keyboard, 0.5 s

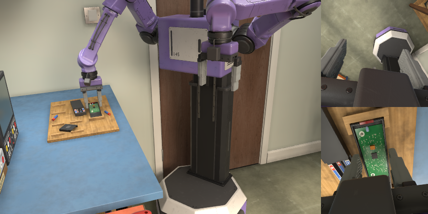R -322 486 1255, 0 100 0, 96 0 29, 49. L 161 276 847, 0 100 0, -81 0 59, 94. Camera 526, -1 38 93, 100 4 0

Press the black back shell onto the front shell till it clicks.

R> a43 r28 q3
